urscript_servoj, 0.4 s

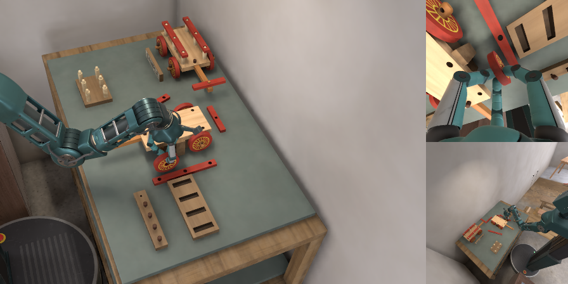R joints 20 28 103 31 -102 142, 526 -101 895, 0 -1 -100, -85 -53 0, 13, tips 0 -12 149, 18 10 152, -10 6 149. Torso joints 632. Base. Camera 235 -985 2040, 29 58 -76, 92 -37 7
servoj([0.3413, 0.4825, 1.8061, 0.5351, -1.7769, 2.4859])
rq_move(233)
set_thumb([0.000, -0.012, 0.149])
set_index([0.018, 0.010, 0.152])
set_middle([-0.010, 0.006, 0.149])
set_torso([0.632])
set_base([0.000, 0.000, 0.0000])

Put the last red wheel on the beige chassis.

servoj([0.3136, 0.4760, 1.8202, 0.4839, -1.7759, 2.4801])
rq_move(255)
set_thumb([0.000, -0.009, 0.148])
set_index([0.004, 0.002, 0.145])
set_middle([-0.003, 0.002, 0.145])
set_base([0.000, 0.000, 0.0003])
